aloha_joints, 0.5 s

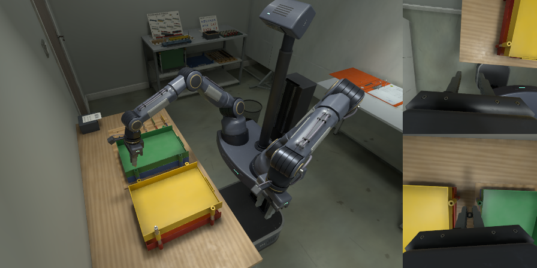R joints -19 51 -13 59 -12 64 7, 641 -115 198, 17 2 -99, 12 -99 0, 13. L joints 15 -14 -7 114 -19 66 -18, 302 381 281, 14 0 -99, -1 -100 0, 40. Torso joints 486. Base. Camera 680 663 977, -34 -68 -65, -90 44 0
[0.259, -0.240, -0.120, 1.985, -0.324, 1.146, -0.313, 0.36, -0.335, 0.899, -0.222, 1.034, -0.202, 1.122, 0.130, 0.11, 0.486, 0.000, 0.000, 0.000]

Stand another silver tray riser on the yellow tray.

[0.259, -0.241, -0.121, 1.985, -0.324, 1.146, -0.313, 0.36, -0.402, 1.001, -0.203, 0.968, -0.203, 1.111, 0.181, 0.00, 0.486, 0.000, 0.000, 0.000]
